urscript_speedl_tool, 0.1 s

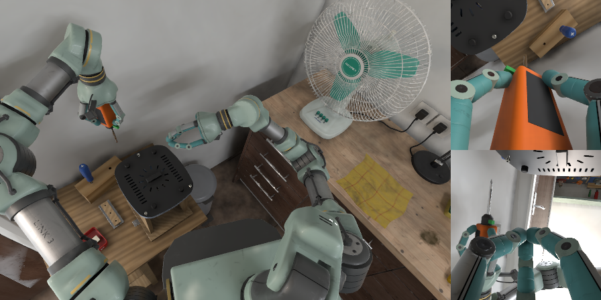R -69 655 452, -89 39 -24, 10 -34 -94, 0, tips 0 -7 148, 6 4 149, -8 4 148. L -258 628 493, -1 100 0, -81 -1 -58, 40, tips 0 29 146, 22 -13 146, -26 -16 146. Base. Camera 1066, 11 83 54, 99 -13 0

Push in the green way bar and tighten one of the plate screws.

speedl(in_tool([-0.018, -0.008, 0.036, -0.04, -0.74, 0.33]), a=5) # right
rq_move(255) # right
set_thumb([0.000, 0.013, -0.008]) # right
set_index([-0.013, -0.008, -0.012]) # right
set_middle([0.002, -0.002, -0.013]) # right
speedl(in_tool([0.126, -0.059, 0.002, -0.02, 0.02, -0.39]), a=5) # left
rq_move(210) # left
set_thumb([0.000, 0.000, 0.000]) # left
set_index([0.000, 0.000, 0.000]) # left
set_middle([0.000, 0.000, 0.000]) # left
set_base([0.000, 0.000, 0.00])
